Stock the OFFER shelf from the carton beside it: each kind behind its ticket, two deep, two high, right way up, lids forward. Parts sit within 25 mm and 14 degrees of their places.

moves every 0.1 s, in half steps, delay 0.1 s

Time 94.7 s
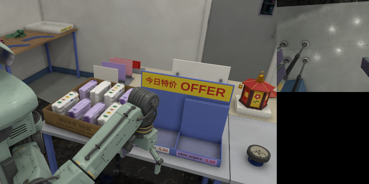C529 R505644391500600500580500439120e444624337

hold
R502500501
R504496505499498497500
R513492510500496493500
R521486519500494488500
R529480526500494484500e521504512
R537474533500492479500e530502520
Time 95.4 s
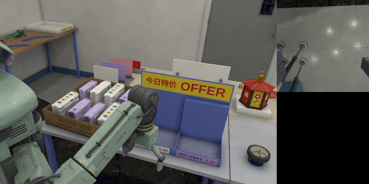C529 R508642394506600500581495442120e447623339

R543468541500488477500e532504521
R549458551500486472500e539498529
R555448561501484466500e541498533
R555438569501484462500e545502538
R557424577504482456500e548504541
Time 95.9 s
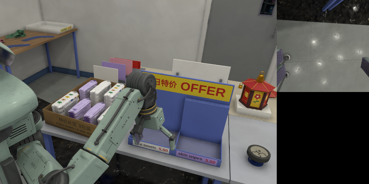C529 R520631406530595502584475452120e457623347

R556412587506482453500e549502547
R551402592509482452500e551502555
R545388598511480449500e555504564
R536376597512480447500e553506568
R526364600514480443500e552504574
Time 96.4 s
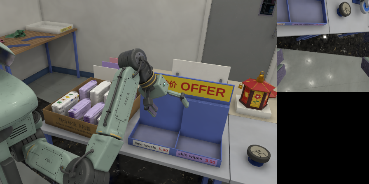C529 R534605430565574516574444462120e471623362

R515350599517482443500e552506583
R503344592521484443500e547504587
R493338581524486442500e542506591
R482332568528490443500e539504601
R474334550531492446500e534508605
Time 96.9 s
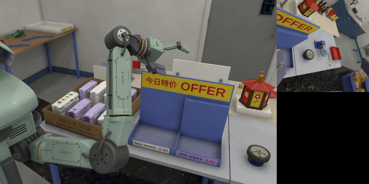C529 R535565453588530537545420459120e483623386

R469344530532496449500e528510608
R466350511535500451500e521510616
R469364494538504457500e514514616
R475384476539508465500e505510620
R484404463538510471500e497514621
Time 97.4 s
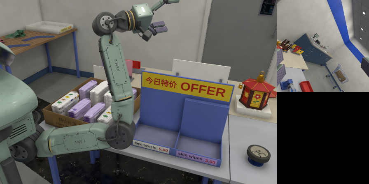C529 R527527458590483539513424436120e488624415

R495424453537514475500e488510620
R508450447537518484500e480512620
R519478446534520494500e472512618
R531500451530522501500e463512617
R534516457525522505500e456506609
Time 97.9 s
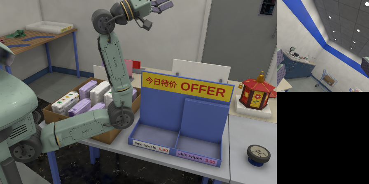C529 R528513445590461519494447415120e482626446

R528524463521522508500e447502608
R514522464516518509500e437486602
R504522465515516511500e430474594
R499526469514514512500e428468581
R502532476510510515500e423464573
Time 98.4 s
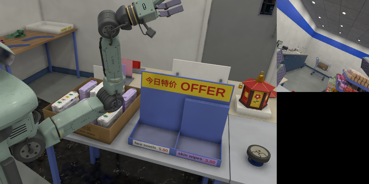C529 R533518436594467499485460410120e466622470

R509544484506508517500e420462567
R513552494504506521500e421464556
R516560505500504523500e422464547
R517566514497502526500e423468541
R517568523495500525500e427470534
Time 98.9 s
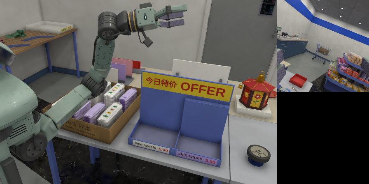C529 R536532434598484494487460409120e446614485

R515568530495498525500e431472527
R515566534493496524500e437476521
R511564536490496522500e442478517
R509560537489494519500e445480515
R504554537490494517500e453482510
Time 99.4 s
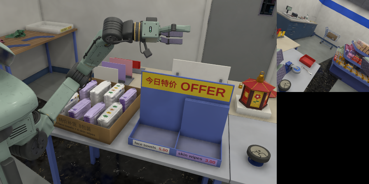C529 R540550443600505497500451413120e430608491

R502548536490494517500e457482507
R503540532492496514500e465486505
R500534528493496512500e470488504
R500528521495496509500e478492501
R498518515496496507500e484492500
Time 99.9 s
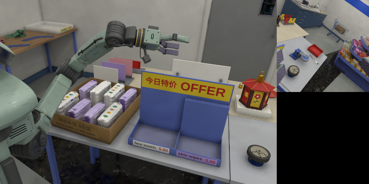C529 R541560451599516501509446417120e421605492

R499510509e491496499
R500504504e497498501
hold
hold
hold
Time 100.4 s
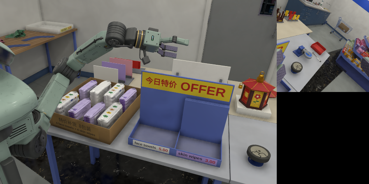C529 R541562452598518502512445417120e420604492

R483514509500500507500e505520507
R462532522504500516500e494530515
R438554536506498526500
R421568545508496535500
R410576548508496539500
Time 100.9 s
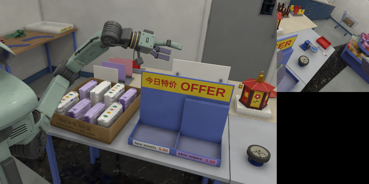C529 R531570458595531504519450416120e414609496

R404582551506496542500e432504509
R404580551505494544500e434502506
R404580551503492548500e441500503
R402584554500490548500e444500500
R402584554497490549500e445502499
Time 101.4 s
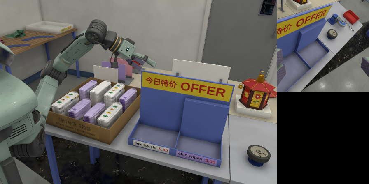C529 R507591471577563510540465416120e397611498

R400582553495488548500e438492492
R401582552493486549500e439490490
R398582552490484550500e447496492
R401580552486484548500e454500492
R404580551485482547500e450496487
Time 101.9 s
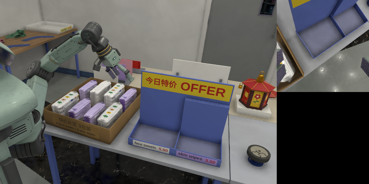C529 R481612485543589512561481423120e382611496

R402580550485480547500e439476474
R409572547485480542500e449476476
R415564543484482537500e466496487
R437550533486486529500e482502494
R457536523490490522500e487490490
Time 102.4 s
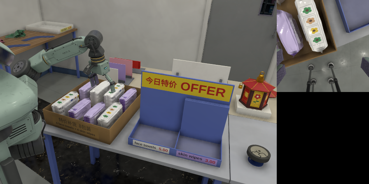C529 R456633498505600501578497437120e371609492

R479516509496494511500e493486492
hold
hold
R502500501
hold
hold
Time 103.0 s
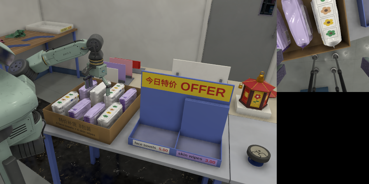C529 R453635499500600499580500439120e370608491

B502498504
B508494516
B517488533
B526483549
B532479560
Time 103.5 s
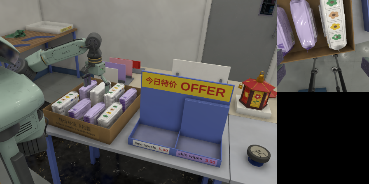C529 R449635508500600500584500446120e366608493

B535478565
B534478564
B530480557
B524484546
B516490530
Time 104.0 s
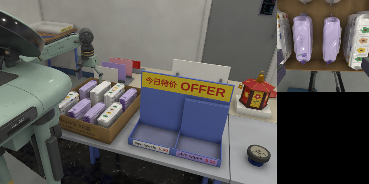C529 R435635531500600499594499466120e358608498

B506496513
hold
hold
hold
hold
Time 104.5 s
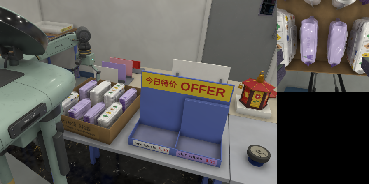C529 R433635533500600499595499468120e357608499

hold
hold
R492506518500500500460
R483512538500502500460
R473522563497504501460e501504503
R467526578497504501500e504492500
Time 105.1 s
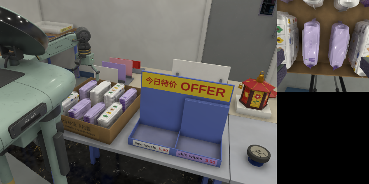C529 R431636538500600499594499467111e357609500

R458530593499504502500e509502508
R455532599499506502500e514516520
R454534600499506502500e520520525
R456532601499506502500
R458530593499504502500
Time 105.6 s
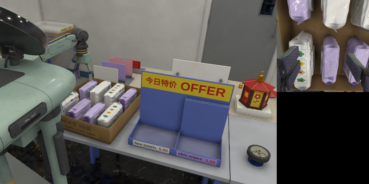C529 R419645565499600496592499462079e361612505

R466526580501504503500
R472520560
R483512541502502501500
R491506520
hold
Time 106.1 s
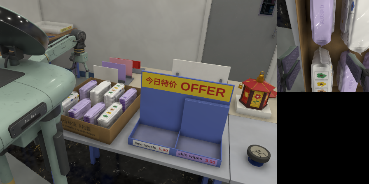C529 R413650579498600495592500460079e367616510

R499500502
hold
R502504501
R503524499
R504550498500498500500e487520499
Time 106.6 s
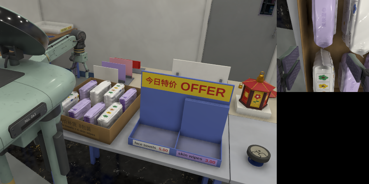C529 R413651580498600495592500460079e367617510

R504576498e480530498
R504590498500498500500e479540500
R504588498500498500500e481544501
R501578498e486540501
R500568500e488534500
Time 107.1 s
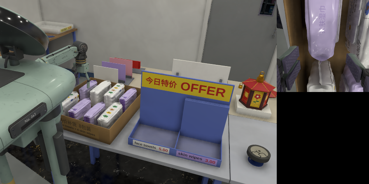C529 R413671579498600495592500462079e362626510

R500564500500500500460e489534498
R500552500500500500460e495526501
R500544500500500500460e494524499
R500526500500500500460e495512497
R500510500500500500460
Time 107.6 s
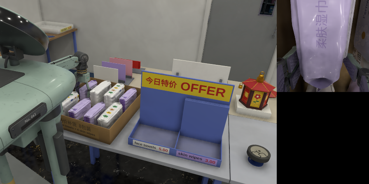C529 R413685579498600495592500462063e361633510

R500500500500500500468
R500498500
hold
hold
hold
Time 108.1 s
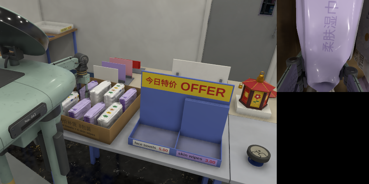C529 R413686579498600495592500462033e361633510

hold
hold
R500500500500500500493
hold
R500500500500500500504
R500498500501500498500
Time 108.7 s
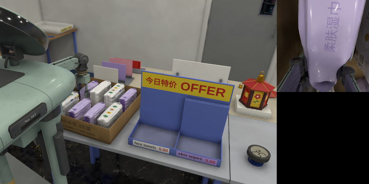C529 R413686579497600495593501462033e361633510

R500482500511496493500
R500462500520490489500
R499430502519488490500
R501402503516492493500e484456479
R501382498509498496500e499442486
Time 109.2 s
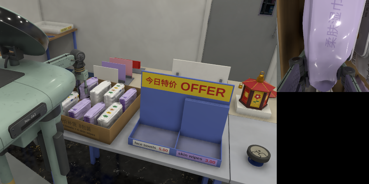C529 R413670579504600509595499468033e355628505

R502374489504506498500e509440492
R508392463501526498500e499452486
R516424433500546500500e483472477
R523458416500560500500e473494475
R527482409500568500500e470504476
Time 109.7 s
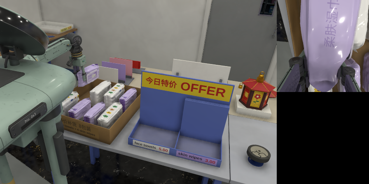C529 R417649565507599508579499438033e353618501

R531498410500570500500e470490469
R536500410498572499500e475490472
R539498412498570499500e486504488
R544498415498570499500e494512499
R555500416498568499500e501492498
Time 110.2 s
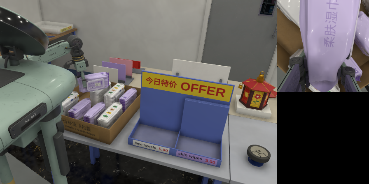C529 R426649544509600503533500405033e348618496

R565500420498564499500e513482505
R576500419498556499500e525492521
R585502424498546496500e538498534
R595504428498538496500e553490540
R605504429499530497500e568486546
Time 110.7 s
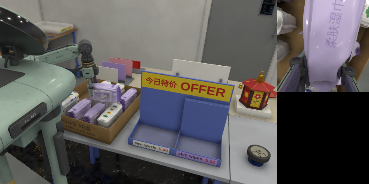C529 R449650522509600497482499402033e357614502

R612504433498520499500e585490553
R614504439499510497500e593494551
R616504442499504497500e600486543
R619504442e607476534
R620506444e613486533
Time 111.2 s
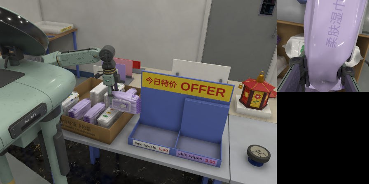C529 R479652506508600497475499403033e382609514

R622506444e623508534
R622506444
R622506444
R620506444
R622506444
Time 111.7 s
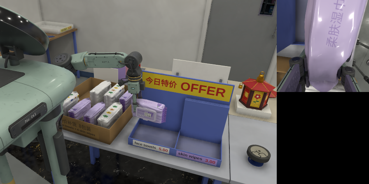C529 R508654492508600496475498403033e417609518

R621504445
R621504445
R621506445e618504459
R619508446e611504451
R618512448e608508444
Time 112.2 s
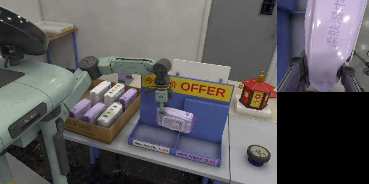C529 R539656477508600496475498403033e449609508

R615520448e604518440
R595534460e583524448
R574550471e560532463
R545570486e533538487
R519584499e510538506
